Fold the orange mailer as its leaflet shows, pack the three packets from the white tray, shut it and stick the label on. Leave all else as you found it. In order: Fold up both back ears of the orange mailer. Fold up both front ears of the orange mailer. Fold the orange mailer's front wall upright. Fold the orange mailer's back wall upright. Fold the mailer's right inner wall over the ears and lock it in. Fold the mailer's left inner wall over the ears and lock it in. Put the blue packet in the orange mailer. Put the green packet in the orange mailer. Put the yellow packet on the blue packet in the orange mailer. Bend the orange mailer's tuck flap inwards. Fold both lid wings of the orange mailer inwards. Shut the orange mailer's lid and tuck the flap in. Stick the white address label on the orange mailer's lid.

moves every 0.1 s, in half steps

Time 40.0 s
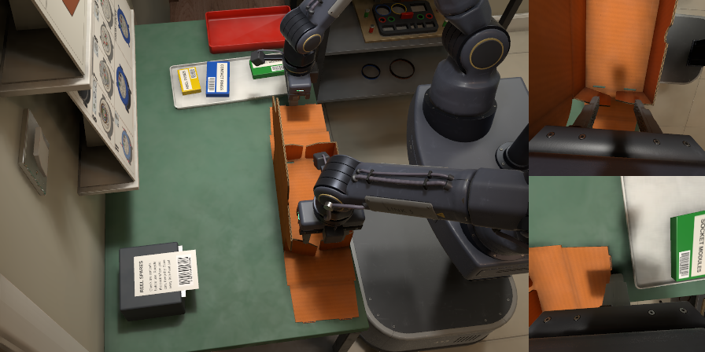C561 R524759443500600500492500600000e571645470 L534746352501600505600499509057e590644317

R501460480
R503458474
R503460468
R503468471
R499500504
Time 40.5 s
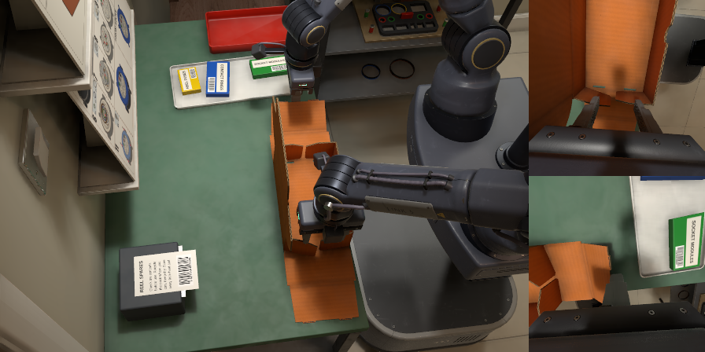C561 R524750439500600500492500600000e576641470 L534746352501600505600499509057e590644317

R496534540
R495560545
R498560519 L500528500
R499538492
R502508478497500500500
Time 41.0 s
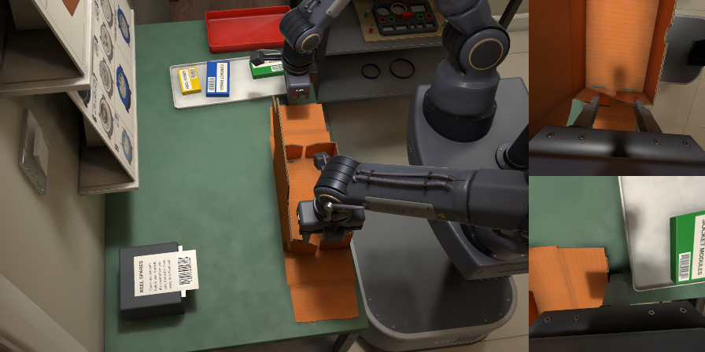C561 R524761445500600499491501600000e570645471 L534746352501600505600499509057e591644317

R503478474491500498500
R503460471486500499500
R504452460480500499500
R505456450478498498500
R507472441478498498500
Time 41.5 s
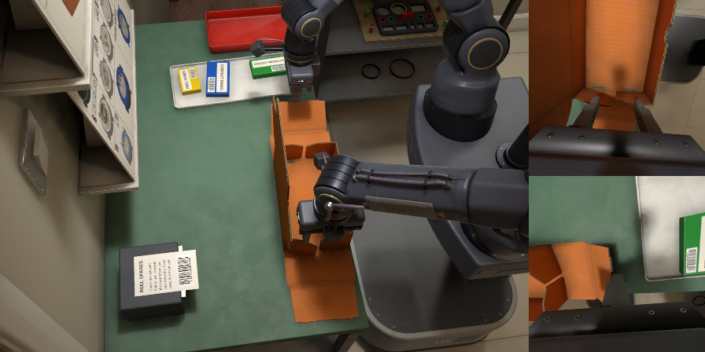C561 R524751437501599486492514599000e576643474 L534746352500600505600499509057e590644317

R508488437480498496500
R506502443483500496500
R504508451486500499500
R503524471
R501542493
